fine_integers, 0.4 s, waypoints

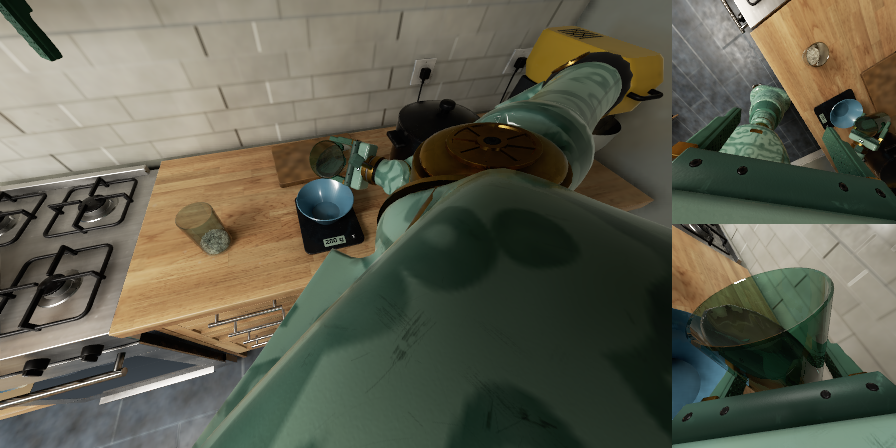R 344 -498 1066, 97 -14 -19, 9 -54 84, 83. L 405 -78 1396, 0 0 -100, 0 -100 0, 110. Camera 75 -64 1456, 30 -51 -81, -86 -51 0
34423,-49843,106551,18113,8508,13758,8309,40495,-7817,139550,-31407,-23,11,11000

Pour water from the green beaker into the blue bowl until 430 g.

34419,-49825,106784,17341,8834,13322,7280,40463,-7757,139563,-31417,-27,8,11000
